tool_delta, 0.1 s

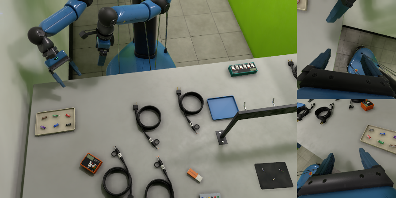R -345 911 608, 52 68 -52, -70 0 -71, 78. L -219 877 723, -29 96 -4, -18 -1 98, 94. Base. Camera 991, 1 87 49, 100 -1 0

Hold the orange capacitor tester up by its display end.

R492506502502509500500 L541525516498504511500
